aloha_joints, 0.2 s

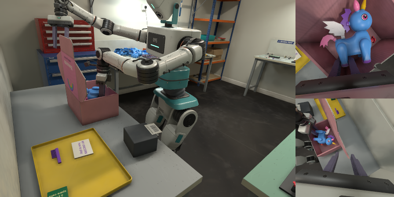R joints 98 24 -57 39 -97 105 -49, 640 -234 336, 15 34 -93, 92 -40 0, 50. L joints 77 18 -82 92 -107 91 50, 474 30 84, 8 -3 -100, -38 -93 -1, 26. Torso joints 365. Base. Camera 649 922 519, -42 -81 -42, -90 43 6
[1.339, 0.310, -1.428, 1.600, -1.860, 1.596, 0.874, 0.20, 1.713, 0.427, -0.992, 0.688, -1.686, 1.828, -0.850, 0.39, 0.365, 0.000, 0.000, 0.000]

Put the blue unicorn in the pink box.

[1.292, 0.313, -1.460, 1.586, -1.908, 1.541, 0.868, 0.00, 1.713, 0.429, -0.992, 0.691, -1.685, 1.828, -0.848, 0.39, 0.365, 0.000, 0.000, 0.000]
